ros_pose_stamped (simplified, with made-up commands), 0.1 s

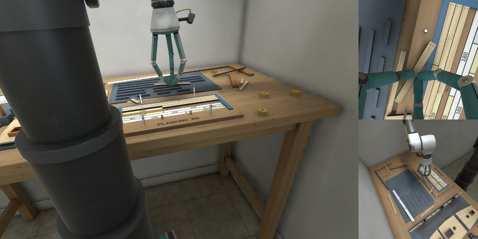R 309 -226 892, 4 -5 -100, -92 38 -6, 2, tips 0 -13 199, 4 3 199, -4 3 199. Base. Camera -240 -78 1070, 84 -25 -49, -32 -95 -6
pose: {position: {x: 0.3087, y: -0.2263, z: 0.8923}, orientation: {x: -0.556, y: 0.831, z: -0.034, w: 0.004}}
gripper: {position: 0.0022}
thumb: {thumb_x: 0.0000, thumb_y: -0.0128, thumb_z: 0.1985}
index: {index_x: 0.0040, index_y: 0.0026, index_z: 0.1991}
middle: {middle_x: -0.0042, middle_y: 0.0026, middle_z: 0.1989}
base: {forward: 0.0000, left: 0.0000, turn_left: 0.000}

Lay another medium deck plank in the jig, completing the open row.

pose: {position: {x: 0.2744, y: -0.1606, z: 0.8915}, orientation: {x: -0.634, y: 0.772, z: -0.045, w: 0.008}}
gripper: {position: 0.0059}
thumb: {thumb_x: 0.0000, thumb_y: -0.0016, thumb_z: 0.1946}
index: {index_x: -0.0114, index_y: -0.0066, index_z: 0.1917}
middle: {middle_x: 0.0111, middle_y: -0.0060, middle_z: 0.1915}
base: {forward: 0.0000, left: -0.0001, turn_left: 0.000}
